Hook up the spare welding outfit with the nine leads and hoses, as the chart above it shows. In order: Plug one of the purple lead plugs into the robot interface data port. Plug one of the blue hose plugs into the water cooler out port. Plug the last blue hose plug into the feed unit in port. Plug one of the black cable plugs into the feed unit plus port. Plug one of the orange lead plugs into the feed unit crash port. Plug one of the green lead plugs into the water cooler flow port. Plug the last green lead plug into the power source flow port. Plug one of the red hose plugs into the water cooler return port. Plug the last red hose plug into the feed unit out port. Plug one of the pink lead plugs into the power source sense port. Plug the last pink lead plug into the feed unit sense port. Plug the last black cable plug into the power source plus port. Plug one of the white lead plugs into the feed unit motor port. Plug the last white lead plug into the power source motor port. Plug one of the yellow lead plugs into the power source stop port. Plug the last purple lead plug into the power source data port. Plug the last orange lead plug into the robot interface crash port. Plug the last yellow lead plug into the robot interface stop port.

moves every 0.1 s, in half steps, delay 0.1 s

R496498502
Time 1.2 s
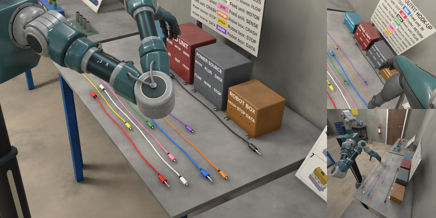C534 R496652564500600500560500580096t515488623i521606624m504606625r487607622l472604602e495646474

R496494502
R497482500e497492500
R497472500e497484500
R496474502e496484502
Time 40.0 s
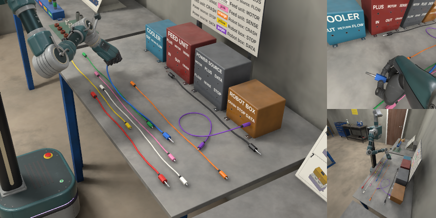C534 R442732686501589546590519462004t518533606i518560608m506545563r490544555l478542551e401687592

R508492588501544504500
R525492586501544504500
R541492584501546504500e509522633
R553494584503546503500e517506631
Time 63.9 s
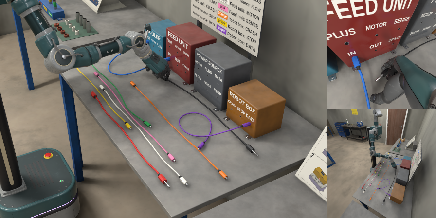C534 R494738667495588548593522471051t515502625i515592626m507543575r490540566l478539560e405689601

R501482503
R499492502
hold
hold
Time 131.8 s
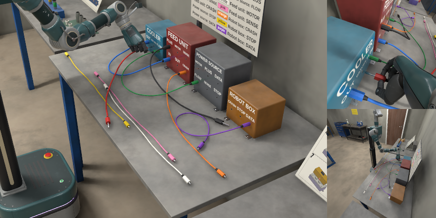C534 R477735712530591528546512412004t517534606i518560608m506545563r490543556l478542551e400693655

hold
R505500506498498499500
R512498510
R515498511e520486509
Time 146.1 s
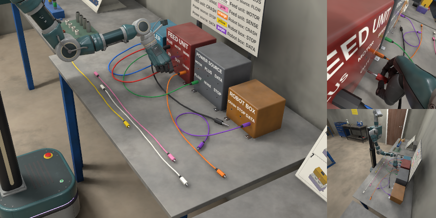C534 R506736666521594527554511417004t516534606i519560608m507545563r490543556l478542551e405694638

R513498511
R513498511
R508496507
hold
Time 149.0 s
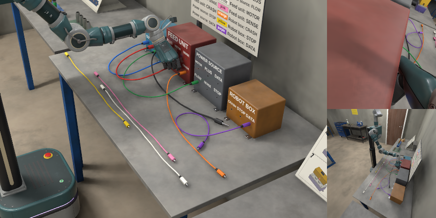C534 R514735671522594526550512414003t514534605i518560609m507545563r490543556l478542551e414688645

R511496512509500486500
R511496512514500475500e479520479
R509496511512500481500
hold
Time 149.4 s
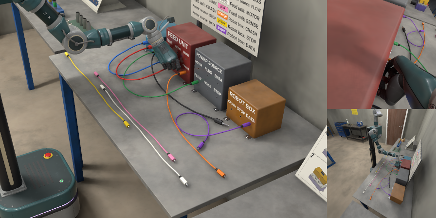C534 R514735671532590531550512414003t514534605i518560609m507545563r490543556l478542551e410691642

hold
R504496508t505518490i504480487
R499498502500500500500t502506497i502492496
Rt500499500i499500500
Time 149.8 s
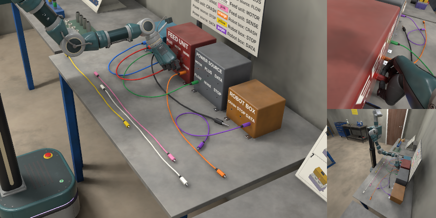C534 R514735671533589532550512414003t514534605i518560609m507545563r490543556l478542551e409692642

R499496502t500498500i500501500
R494478498t500497501i500501500
R486460485t500497501i500501500
R472454449t500494500i499506499m500499502r500499501l500499501
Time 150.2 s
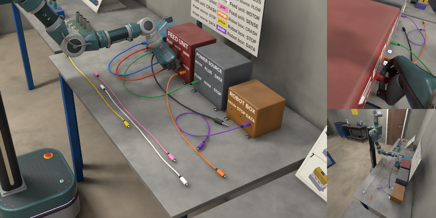C534 R514734671533589532550512414007t514532606i518563609m507545563r490543556l478542551e409692641

R462464415498500499500t502496500i499505499m500499505r500499502l500500503
R459470397496500499500m500500506r500498506l500499503
R460472393496500499500t503499500m500500506r500499504l501497504e452522445
R460470393497500497500m500500506r500497504l501498505e452520453
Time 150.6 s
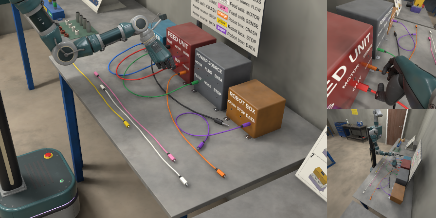C534 R506725652533589530550511414014t515527606i517567608m507545568r490541560l478541554e399698628

R460468395497500497500t501500500m500499505r500498503l500500503e454516458
R462464394494500498500r500499503l500501503e456514474
R462462394494500498500r500500502l500500502e459512504
R462462396r500500502e463512530
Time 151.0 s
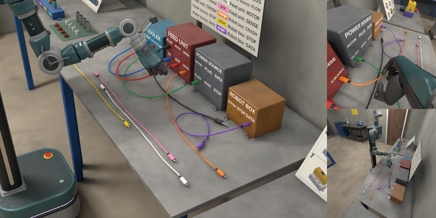C534 R499719632535589528550508414014t517527606i517567608m507544574r490539563l478540558e391700622

R463462398497502497500r500500502e475508553
R463464396495502496500r500501501e494502573
R462464394494500498500r500501501e517492591
R461470391494500498500e547476605
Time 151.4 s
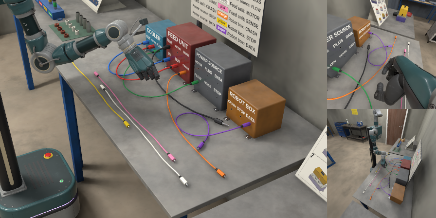C534 R491711609536589526550505413013t517527606i517567608m507544574r490539565l478539559e385702632

R462476394494502498500e577454608
R465486405e596438595
R470494423e596434568
R482500459497500501500e562456536
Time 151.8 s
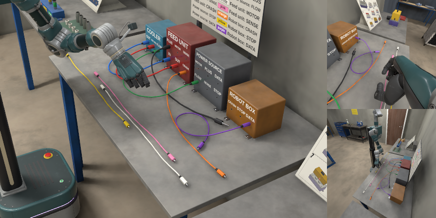C534 R482706587537590524550502413013t517527606i517567608m507544574r490540566l478539559e399694653

R493500487e525482514
hold
hold
hold
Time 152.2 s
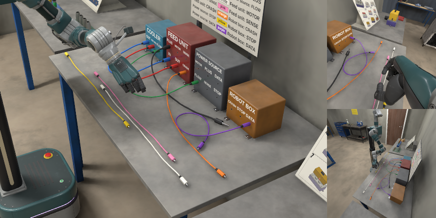C534 R480707581537590523550502413013t517527606i517567608m507544574r490540566l478539559e407688657

hold
hold
R499496502
hold
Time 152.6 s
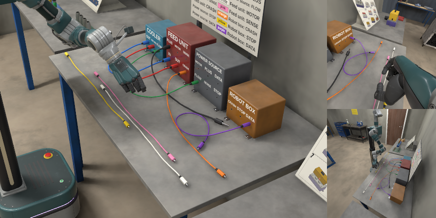C534 R480707581537590523550502413013t517527606i517567608m507544574r490540566l478539559e407688658

hold
hold
B500498500
B500492500
B500483499
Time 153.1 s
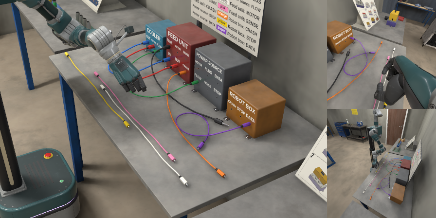C534 R481706581537590523550501413013t517527606i517567608m507544574r490540566l478539559e407688657

B500474499
B499466499
B499460499
B499455498
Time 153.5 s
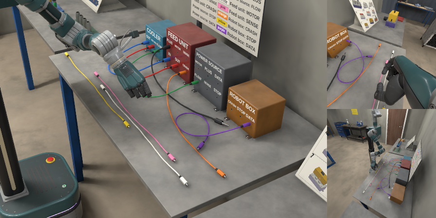C534 R486706570537590523549502413013t517527606i517567608m507544574r490540566l478539559e412688648

B499452498
B499451498
B500451498
B500453498
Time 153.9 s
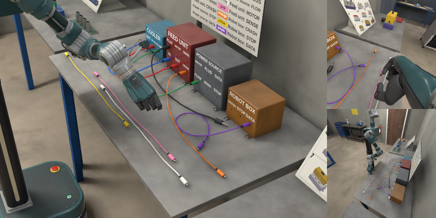C534 R495706551537590522549502413013t517527606i517567608m507544574r490540566l478539559e422688630

B499456499
B499461499
B499467499
B500475499
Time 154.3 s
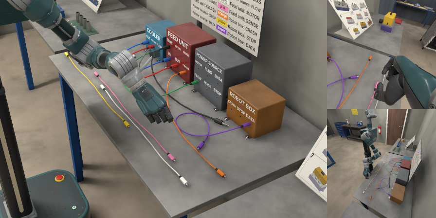C534 R504706533537590522549502413013t517527606i517567608m507544574r490540566l478539559e432688611

B500483499
B500492500
hold
hold
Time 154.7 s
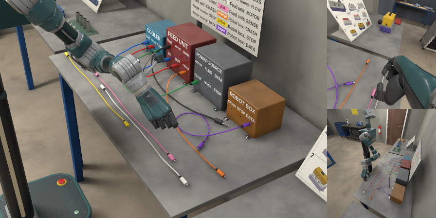C534 R506706529537590522549502413013t517527606i517567608m507544574r490540566l478539559e434688607

hold
hold
hold
R498500499
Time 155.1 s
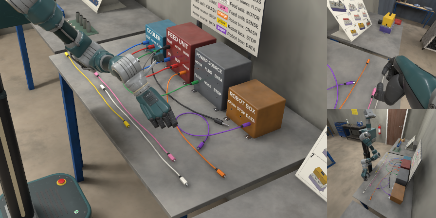C534 R506706529537590522549502413013t517527606i517567608m507544574r490540566l478539559e434688606

hold
hold
R497516503500520500500i500499499e483506509
R498534506500542500500t501503499i501496498r500500499e469510520
R498540508500552500500t500502501i500498500r499500500e470508522
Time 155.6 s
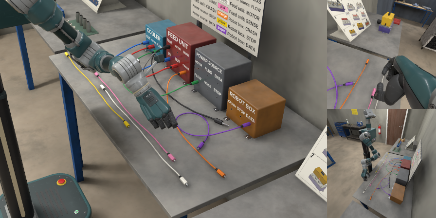C534 R506709529539590519540502408013t517527606i517567608m507544574r490540566l478539559e431689609

R500536506500552500500t501503499i501496499r500500499e478504516
R500536506500552500500t501507498i501493498m500500497r500500497l501500497e486502511
R501534504500554500500t500499500i500501500m500500501r500500501l501500500e495502503
R501532504500554500500t500498501i499503501e500502494
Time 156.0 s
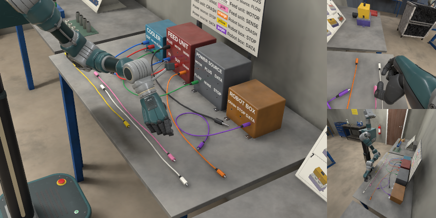C534 R507716530543590505507503400007t518531605i518562607m507544573r490540565l478539559e428690611

R501532504500554500500r500500502l500500502e507504483
R501532504500554500500e512506474
R501530504500554500500e518504468
R501530504500552500500e524502461
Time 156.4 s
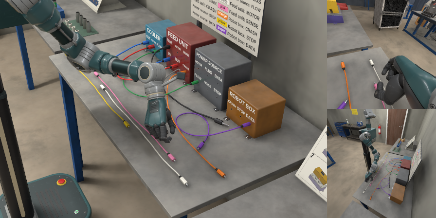C534 R508724530541591489468503405010t518529606i517565608m507544575r490540566l479539560e428691609

R499532504500552500500e532498457
R499534502500554500500e544486465
R501536502502554501500e556474473
R500536506502550501500
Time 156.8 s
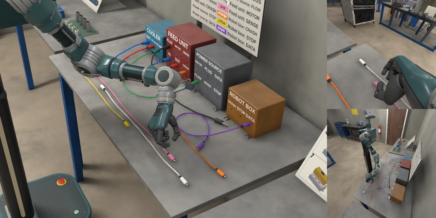C534 R508731530533591474434502425010t518529606i517565608m507544575r490540566l479539560e434690601

R500534506500544500500
R499520504500526500500
hold
hold
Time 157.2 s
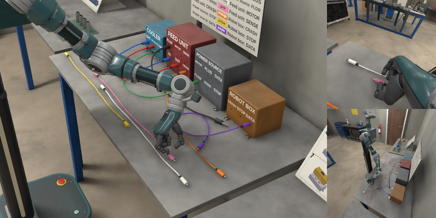C534 R508738531523591465415502448010t518529606i517565608m507544575r490540566l479539560e444685597

hold
R498498501500500500500
hold
R502502492
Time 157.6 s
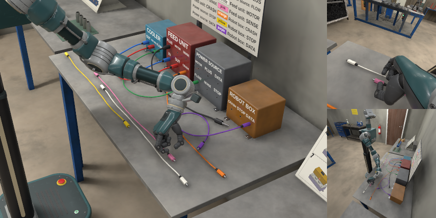C534 R508738531523591465414502448010t518529606i517565608m507544575r490540566l479539560e444685597

R511508478
R516514467502502501500
R517520463
R509526476
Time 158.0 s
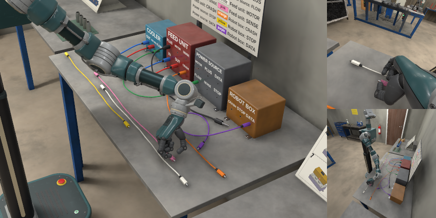C534 R512741524522591466414502449010t518529606i517565608m507544575r490540566l479539560e448682590

R499532498
R486526519
R478512533
R477502535
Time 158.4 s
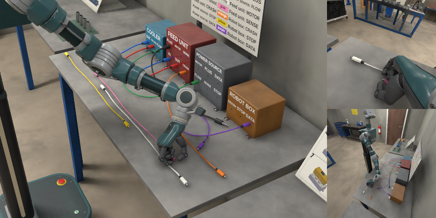C534 R511746525522591466414502449010t518529606i517565608m507544574r490540566l479539560e448683588

R483504528
R489506517m499500500
hold
hold
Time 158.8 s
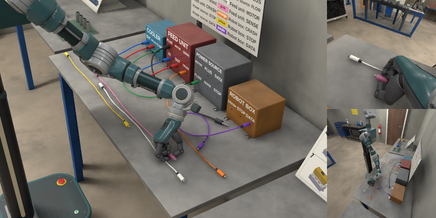C534 R508747530522591466414502449010t518529606i518565607m506544574r490540566l479539560e445685593

Ri500500501
hold
Rt500505501i500496501
Rt500505500
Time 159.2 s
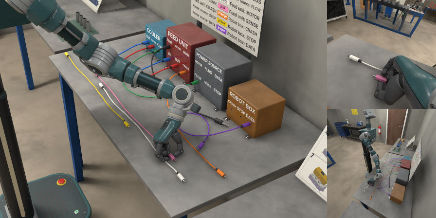C534 R508747530522591466414502449010t518529606i518565607m506544574r490540566l479539560e445685594

Rt500504500i500495500
Rt500502500i501494500
Ri500499499
Rt500501500
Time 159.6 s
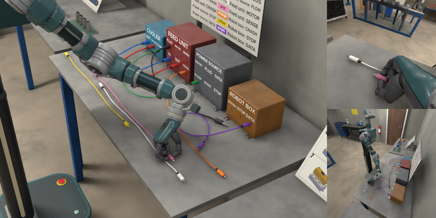C534 R508746530522591466414502449004t518534607i518562608m506543574r490540566l479539560e445685593

Rt500502500
Rt500502500
Rt500501498i500497499
Rt501511493i502488494m501500498r500501498l500500498
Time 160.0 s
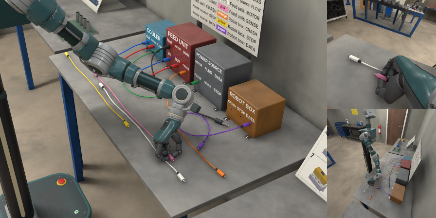C534 R508747530522591466414502449003t518536606i518563607m506544574r490540566l479539560e445685594

Rt503519487i504480488m501500497r500500497l501500497
Rt503521486i505479487m500500497
Ri504480488m500500497r500500497l501501497
Rm500500497r500500497
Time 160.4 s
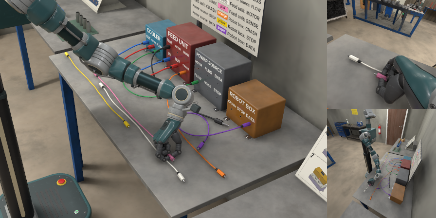C534 R508747530522591466414502449000t518538604i518560606m506544571r490540563l479539557e445685594

Rm500500497l500500498
Rt503520487i504479487m500500497r500500497l500500498
hold
R499494502m500500497r500501497l500501498
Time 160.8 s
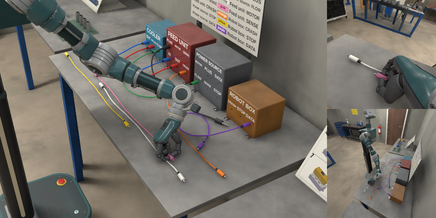C534 R508747531522591466414502449000t518539605i519561607m506544567r490540559l479540554e445685594

R499482502
R500462508501494498500
R502442521501486496500t502517489i503481489m500501498r499501498l500501498
R504432543503476497500t502513492i503485492m500501497e471508541
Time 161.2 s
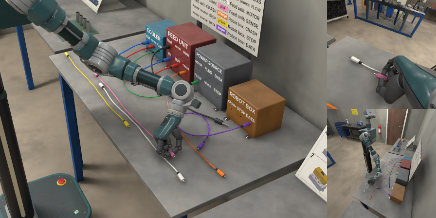C534 R509742532524591467416503447000t518539605i519561607m506544564r490541558l479541552e444685596

R508434563505464497500t501509495i502488495r500501498l500501498e455520532
R511448574506458495500m500501499r500501499l500501499e444532512
R514464579507456496500t502513493i503486493r500502499e443538493
R513478581507454496500t502516491i502484491e449534481
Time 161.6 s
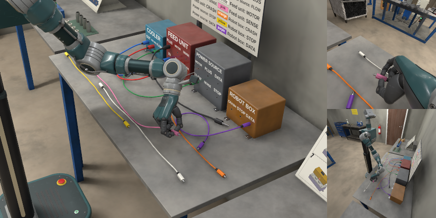C534 R512728548535592480436508424000t518537606i521560607m506545562r490542555l478542550e432691603

R513488581507454498500t503518488i501483489e456530474
R514494579509454498500t504521486i500481488e464524468
R512498577509454498500t505522484i503479486e472522462
R513498575509454498500r500500501e479518460
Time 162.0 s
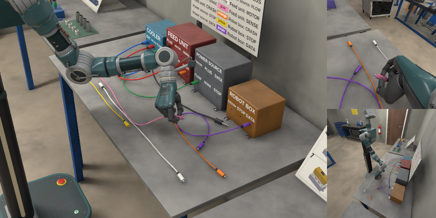C534 R515727564540592496461513409000t517538605i519559607m506545562r490543555l478542550e424696599

R513498575508456500500e485512473
R513498575508456500500
R515500575508454500500t504520486i504481487
R514500577510454503500t503518488i503483489r500500499
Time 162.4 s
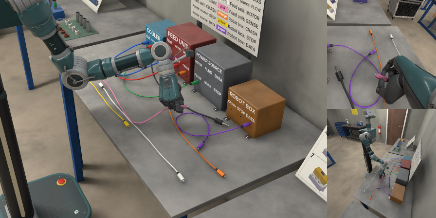C534 R519727583537591516497518402000t517538605i518559607m506545562r490543556l478542550e420699594

R514500579508454502500t503514491i503486492
R515502582508454502500t502514492i502487493
R516506586507454504500i503486492
R520516585507456504500t503517489i504484490
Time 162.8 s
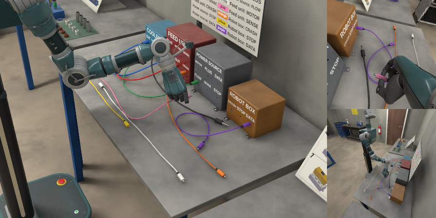C534 R522727598528591530526523406000t518537605i518559607m506545562r490543555l478542550e420698595

R526528581505460504500t503519487i504482488
R527532562504470501500t504521485i505480487
R526532537502484501500t504522485i505480486
R518524516
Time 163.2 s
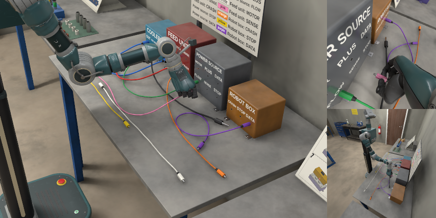C534 R529734614516591539549527417000t518538605i518559607m506545562r490543555l478542550e426695597

hold
Rt503521486i504481487
Rt502517490i503484491
Rt501512493i502488494m500500499r499501499l500500499
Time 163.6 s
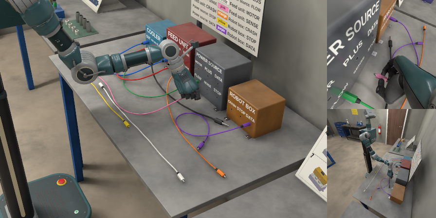C534 R530736615516591539549527417000t518538605i518559607m506545562r490543555l478542550e427695597

Rt501510494i501491495
Rl500500501
R496498501m500500501r500500501
hold
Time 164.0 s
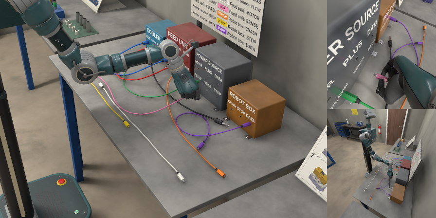C534 R530736615516591539549527417000t517537605i518560607m506545561r489544555l478542550e427695597

hold
hold
R514498508500502500500
R531498516499504502500
R536498519499504502500
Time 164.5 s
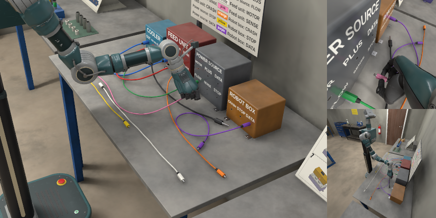C534 R531736616516591539548527417000t517537605i518560607m506545562r490544556l478542551e428694598

R529498515498504501500
R514496508
hold
hold
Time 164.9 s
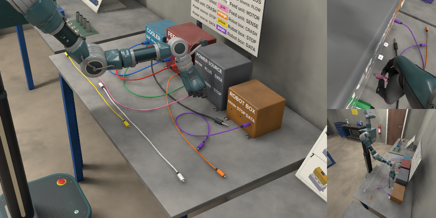C534 R537736619516591538546527415000t517537605i518560607m506545562r490544556l478542551e435689601

hold
R503498503
R507500506
R508498507
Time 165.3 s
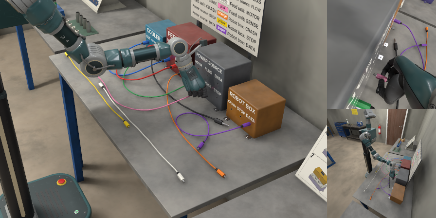C534 R538735619516591538546527415000t517537605i518560607m506545562r490544556l478542551e436689601

R508498507
R507496506501502498500
R505496506501504498500
R506494508500506500500t503513493i502488494
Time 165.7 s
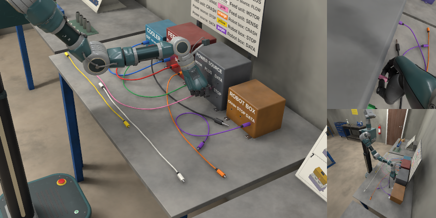C534 R540736620517591538545527415000t516537605i518560607m506545562r490544556l478542551e438688601

R508494509t504515491i503486492
R505496510500504500500t505517490i504484491
R505496512501504498500t505519488i504482489
R507496511501504498500t506521486i505480487
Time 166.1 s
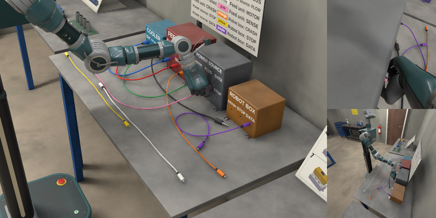C534 R540735620518591537542527413000t516537605i518560607m506545562r490544556l478542551e439686603

R510498509t506522485i505479486
R510496509500502500500
R510494507
R512492508501502498500
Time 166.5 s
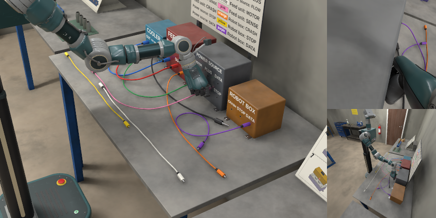C534 R541736621519591536540527412000t515538605i518560607m506545562r490544556l478542551e440685603

R512490510
R508494509
R505494510503500497500
R505496510507504485500
